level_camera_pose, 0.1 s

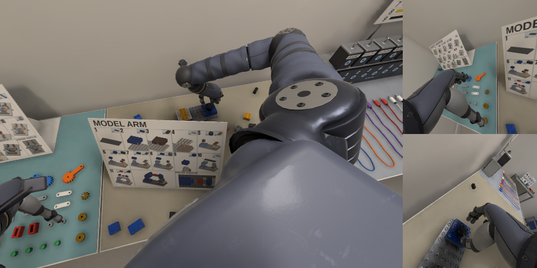R 38 608 496, -1 100 0, 93 0 37, 42, tips 15 18 124, 23 75 125, 7 76 125, -10 41 64, -22 40 58. L -379 436 50, 0 100 0, 72 0 -69, 96, tips 15 12 123, 21 -106 124, 4 -106 125, -13 -107 122, -28 -104 102. Base. Head -46 62. Camera 685, 0 88 47, 100 0 0
R509652374499600500593500537042t500500500i500500500m500500500r500500500l500500500 L405609263500600500572500431096t500500500i500500500m500500500r500500500l500500500 B500500500 E500500

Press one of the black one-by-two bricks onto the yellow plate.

R510651374500600500593500537042i500501500r500500501l500500501
